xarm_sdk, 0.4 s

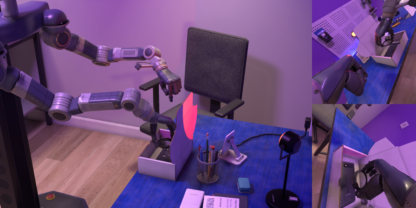R 658 36 845, 26 -16 -95, 58 82 2, 64, tips 15 7 125, 21 86 126, 4 87 126, -12 81 121, -28 82 109. L 594 289 905, 25 -18 -95, -78 55 -31, 0, tips 21 -44 80, 17 -48 124, 6 -43 74, -10 -40 66, -22 -39 59. Base. Camera 1160 -1299 1722, -33 83 -45, 93 36 -2
right.set_servo_cartesian([658.2, 35.6, 845.1, 178.5, 17.6, 144.2])
right.set_gripper_position(568)
right.move_thumb(14.8, 7.3, 124.6)
right.move_index(21.4, 86.3, 125.6)
right.move_middle(3.8, 86.5, 125.7)
right.move_ring(-12.4, 80.6, 121.5)
right.move_little(-27.9, 82.0, 109.2)
left.set_servo_cartesian([594.2, 288.8, 905.2, -161.9, 0.1, -125.3])
left.set_gripper_position(0)
left.move_thumb(21.3, -44.4, 80.3)
left.move_index(17.2, -47.7, 124.5)
left.move_middle(5.9, -43.5, 74.4)
left.move_ring(-9.9, -40.2, 66.3)
left.move_little(-22.4, -38.7, 59.3)
base.move(0.0, 0.0, 0.0)

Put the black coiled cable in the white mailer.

right.set_servo_cartesian([659.6, 35.4, 783.8, 178.2, 17.8, 144.1])
right.set_gripper_position(440)
right.move_thumb(16.0, 23.6, 123.5)
right.move_index(20.6, 74.8, 125.3)
right.move_middle(4.1, 81.1, 124.9)
right.move_ring(-12.5, 80.8, 121.4)
right.move_little(-27.9, 81.9, 109.2)
left.set_servo_cartesian([594.4, 288.5, 905.2, -161.9, 0.0, -125.3])
left.move_thumb(21.3, -44.3, 80.3)
left.move_index(16.9, -47.6, 125.0)
left.move_middle(5.8, -43.5, 74.3)
left.move_ring(-10.4, -39.7, 66.5)
left.move_little(-22.4, -38.7, 59.2)
base.move(0.1, -0.1, 0.0)
